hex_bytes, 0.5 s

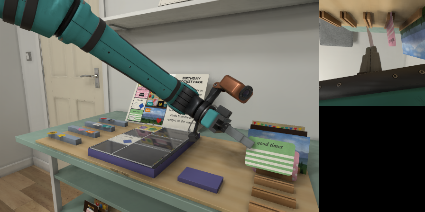R 231 186 466, 71 44 -55, 48 27 83, 0. Camera 288, 0 19 98, 100 0 0

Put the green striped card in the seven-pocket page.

9CA7AB2FA8309463CDFFF
